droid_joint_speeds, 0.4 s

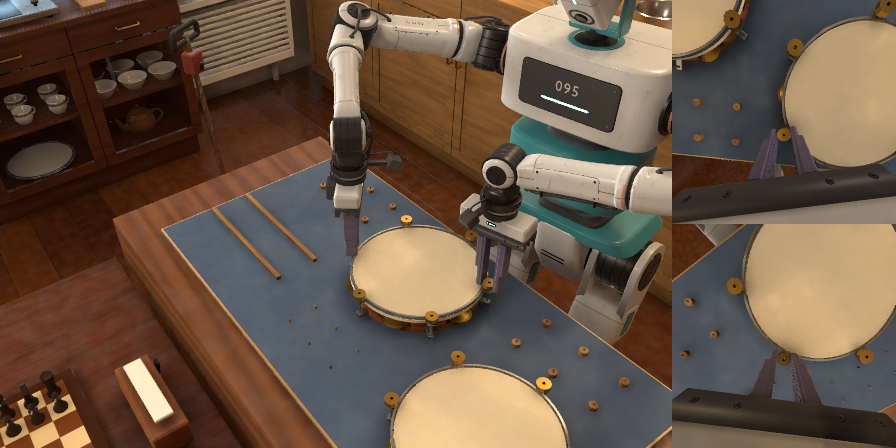R joints 109 37 -119 89 -74 73 97, 512 -218 73, 0 0 -100, 77 64 0, 24. L joints 98 22 -101 103 -84 81 -94, 412 49 74, 0 0 -100, 10 -99 0, 24. Torso joints 385. Base. Camera 1224 536 953, -52 -58 -62, -72 69 -5

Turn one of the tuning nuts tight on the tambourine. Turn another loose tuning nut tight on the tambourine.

[0.00, 0.00, 0.00, 0.01, 0.00, 0.00, 0.00, 0.72, 0.00, 0.00, 0.00, 0.01, 0.00, 0.00, 0.00, 0.70, 0.000, 0.000, 0.000, 0.000]
